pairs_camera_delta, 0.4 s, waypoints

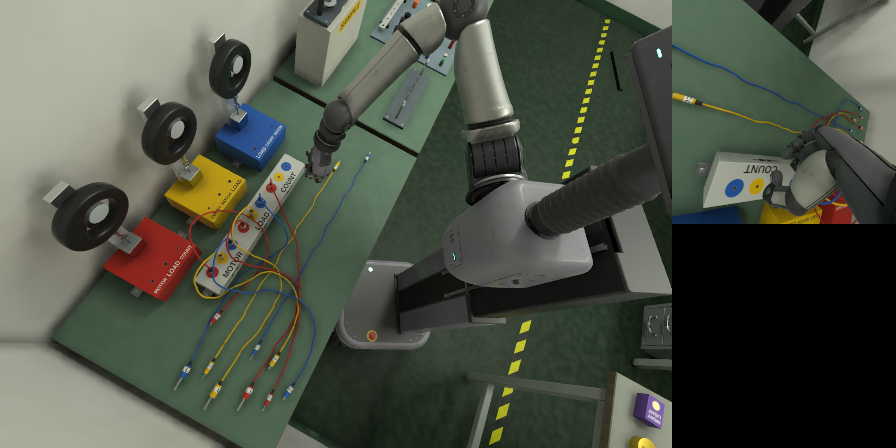R -74 -156 872, -60 -6 80, 16 97 20, 10, tips 14 23 90, 14 56 92, 6 36 62, -9 34 56. Base. Camera 891, 17 -35 -92

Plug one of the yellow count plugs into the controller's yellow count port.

position x=+52 y=-33 z=+24 rotation rx=+9.1 ry=+19.8 rz=-20.2 grip=-1 thumb thumb_x=-1 thumb_y=+0 thumb_z=+0 index index_x=+0 index_y=+0 index_z=+0 middle middle_x=+0 middle_y=+0 middle_z=+0 ring ring_x=+0 ring_y=+0 ring_z=+0
